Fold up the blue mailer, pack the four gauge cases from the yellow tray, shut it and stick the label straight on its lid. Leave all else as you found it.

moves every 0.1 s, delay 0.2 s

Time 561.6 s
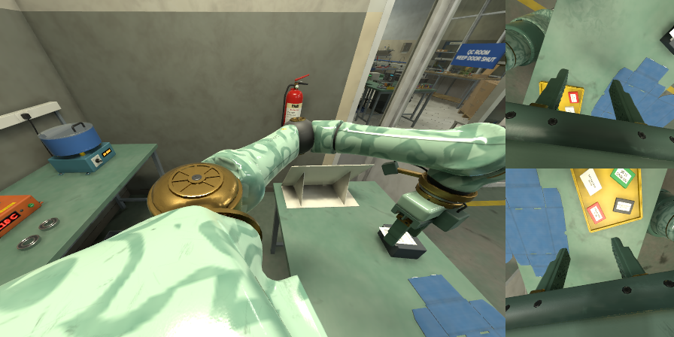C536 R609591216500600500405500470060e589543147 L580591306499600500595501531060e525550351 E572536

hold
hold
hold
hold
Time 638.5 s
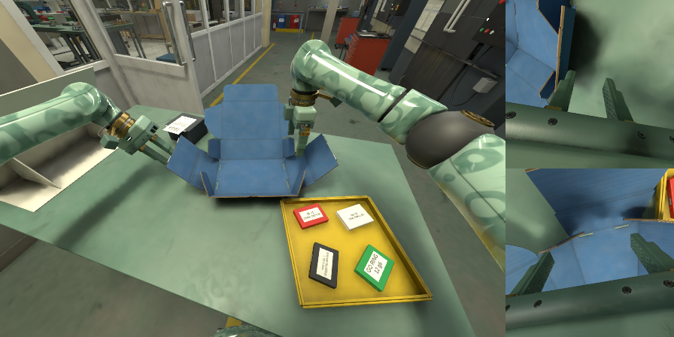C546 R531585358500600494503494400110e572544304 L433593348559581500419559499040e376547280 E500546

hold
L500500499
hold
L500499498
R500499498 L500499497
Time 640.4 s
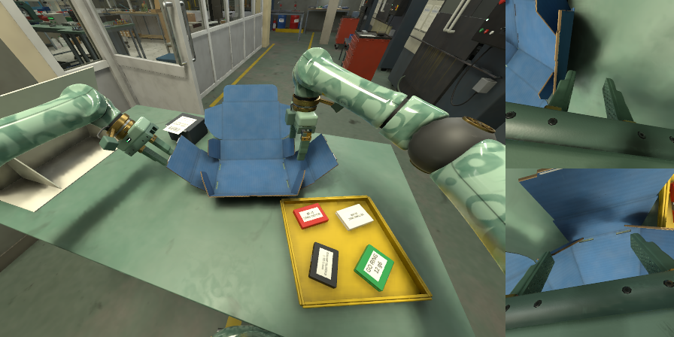C546 R531588358500600496504496400110e575546304 L433593347559581500419559499040e376548279 E500546

R500503489
R500503486497499500500
R500503486496499500500
R500504487
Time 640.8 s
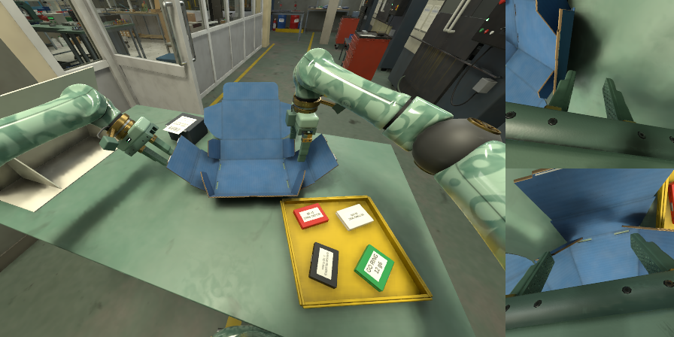C546 R532588356500600496503496400110e577546303 L433593347559581500419559499040e376548279 E500546

R500505487496499500500
R500505487
R500506488
R499508488499500500500
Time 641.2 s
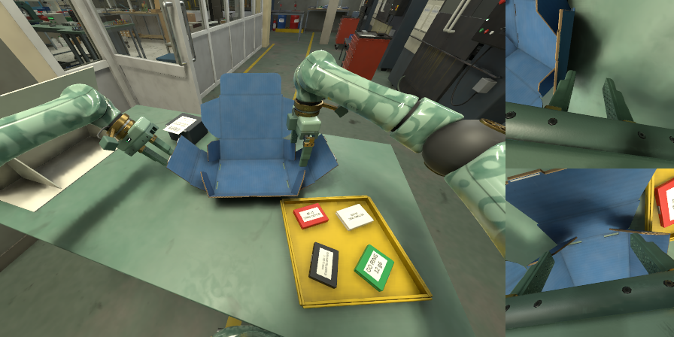C546 R532588350501600493504493400110e581546302 L433593347559581500419559499040e376548280 E500546

R499508489500499501491
R497507495498499501500
R493506500496500500481 L502499500500500500507
R490507502496500499500 L512492500
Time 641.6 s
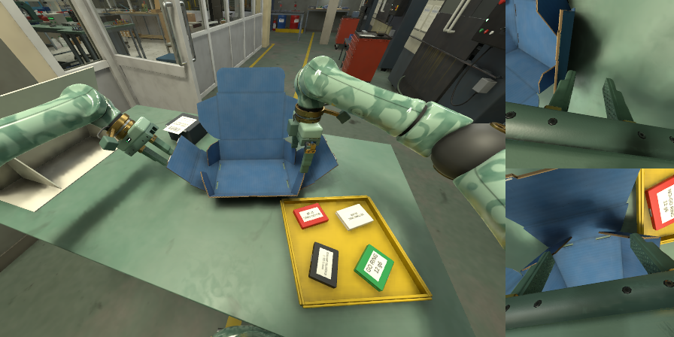C546 R532590346500600494505494400100e584547301 L433593347559581500419559499040e376548280 E500546

R489507503496501500481 L523485500500500500507
R489509504496501501500 L525486501
R490508504497501500484 L522490501500500499507
R490510503498501500500 L520494500
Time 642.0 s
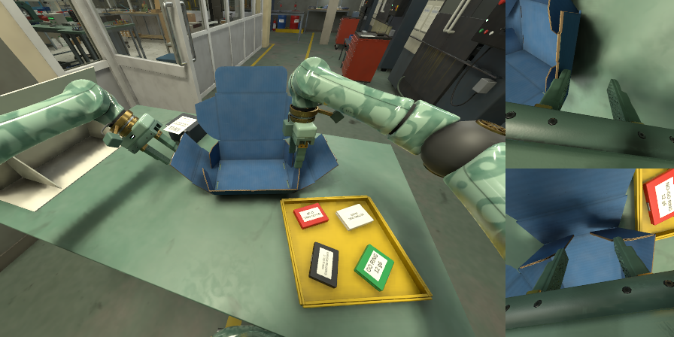C546 R528591347501599488503488401060e577547303 L439589347559581500419559499054e378546282 E500546

R491509503500502500488 L520495500500500499507
R495512504503501500500 L521498501
R498509503506500501489 L521499501500500500508
R500506501509500501500 L521501499
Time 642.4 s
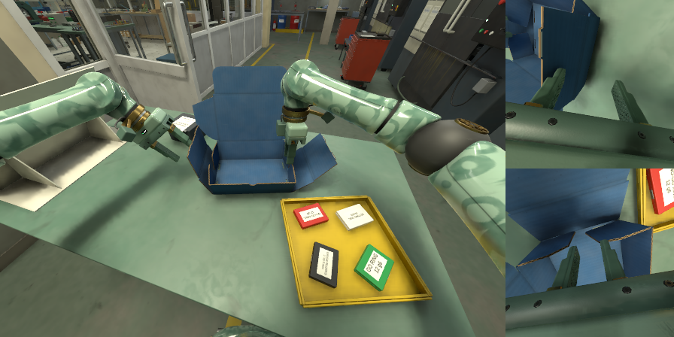C546 R524593348501599486501486401030e574547304 L447587347560580500420560499067e380546284 E500546

R500505501510500501500 L519502499
R500503501507500501500 L512502500
hold
R500501499
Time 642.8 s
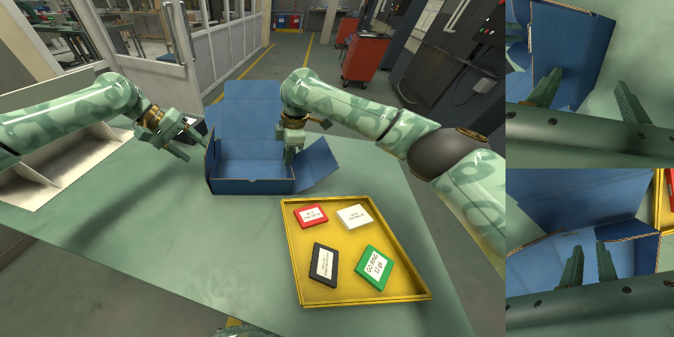C546 R524596350500600498501498400019e577551303 L456587347560580500420560499075e383546287 E500546

R500501499500500500493
hold
hold
hold
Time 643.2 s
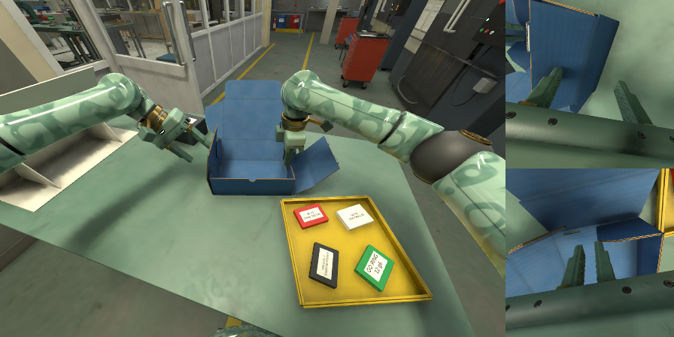C546 R524596350500600500501500400012e578551302 L457587347560580500420560499075e384546287 E500546

hold
hold
L500500500
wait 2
L491503500500500500493
L482505500500501500486
L478506500
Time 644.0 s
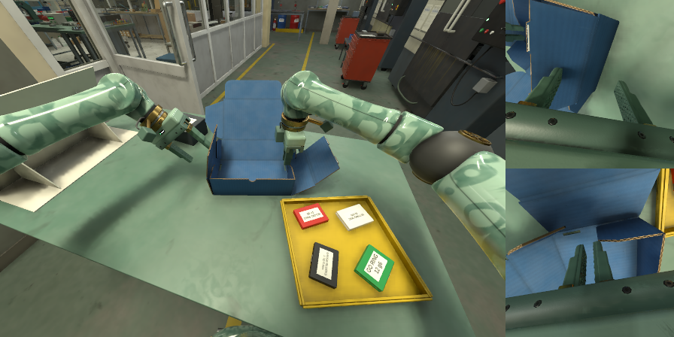C546 R524596350500600500501500400012e578551302 L455588348560580500420560499068e383546287 E500546

L478506499500501500493e492499492
L478506499
L478505500500500501493
L478506500
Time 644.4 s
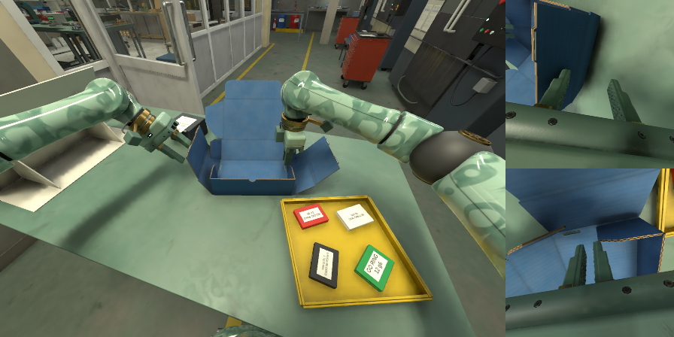C546 R524596350500600500501500400012e578551302 L446590348560580499420560500054e380547284 E500546

L478506499500501501493
L478505499
R500499499 L480505500
R500495499 L488503500
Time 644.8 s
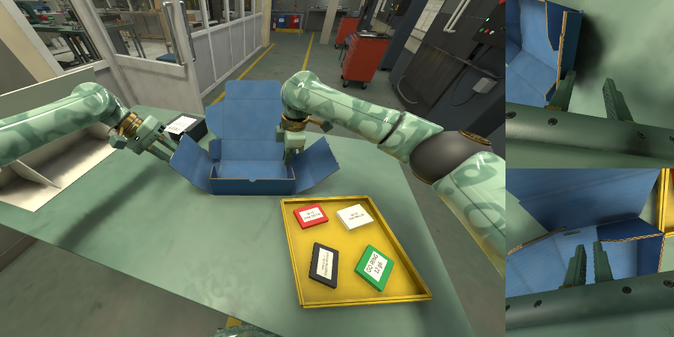C546 R524596350500600500501500400012e578551302 L436593348559581499419559501040e377548281 E500546

R500491500
R500489500
R500487500
R500481500
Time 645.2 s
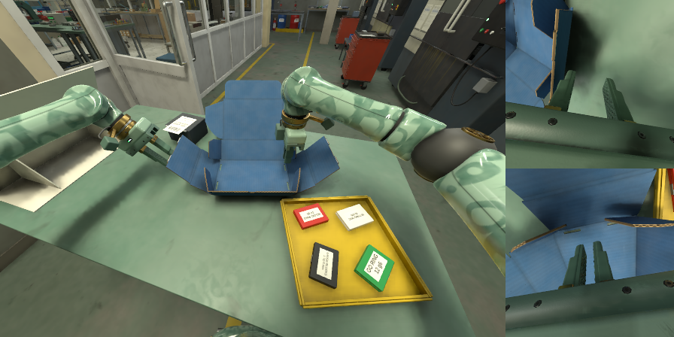C546 R524594349500600500502500400012e578550302 L433594348559581499419559501040e377548280 E500546

R503476501500500500540
R517483510497500500540 L500499499
R529493518494501499540
R522499513495501500540
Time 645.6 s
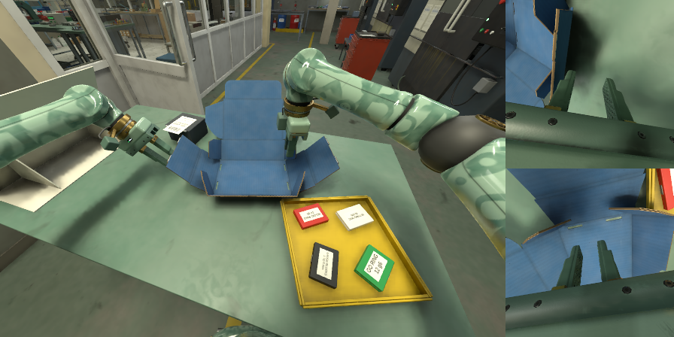C546 R527585352500600498502498400052e578544303 L433594348559581499419559501040e377548280 E500546

R507500504499500500540
R501499499501500500520
R500499499
hold
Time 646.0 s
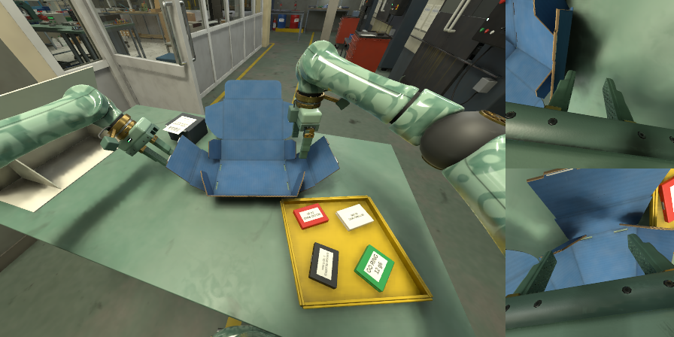C546 R532585355499600494501494400110e578543303 L433594348559581499419559501040e377548280 E500546

L500500500
hold
hold
hold
R499504495
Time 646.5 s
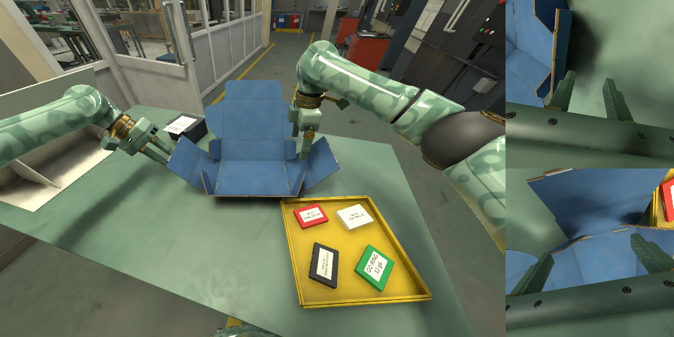C546 R532585355499600495501495400110e578543303 L433594348559581499419559501040e377548280 E500546

R498508491499501499500
R498509493
R499508497
hold
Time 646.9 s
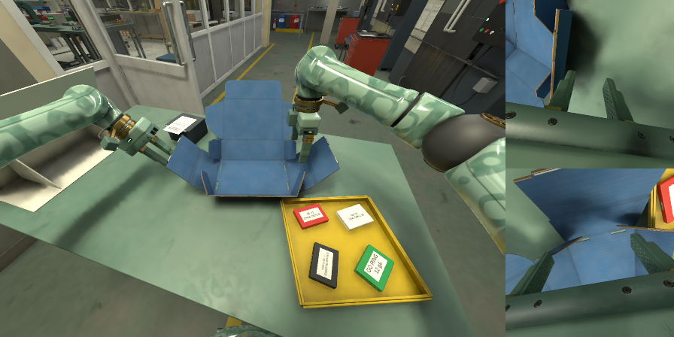C546 R532588353500600494500494400110e579545303 L433594348559581499419559501040e377548280 E500546

hold
hold
R499503495
R499503491
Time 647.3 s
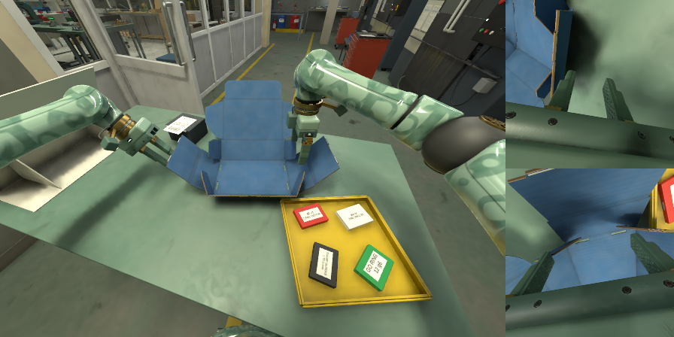C546 R532588353500600495499495400110e579545303 L433594348559581499419559501040e377548280 E500546

R500503489497500501500
R500503488496500501500
R499504488
R499505489499499500500
